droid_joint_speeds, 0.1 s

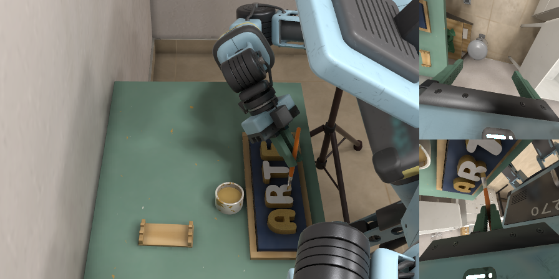R joints 107 32 -67 121 -61 78 133, 320 -12 135, -50 51 -70, -72 -70 0, 9. L joints 35 123 19 94 125 -105 14, 395 477 330, 0 0 -100, 0 100 0, 110. Torso joints 299. Base. Camera 525 749 1016, -3 -68 -73, -100 2 2

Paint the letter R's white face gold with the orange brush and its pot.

[0.00, -0.04, -0.01, -0.05, -0.01, 0.01, -0.02, 1.00, 0.00, 0.00, 0.00, 0.00, 0.00, 0.00, 0.00, 0.00, 0.000, 0.000, 0.000, 0.00]
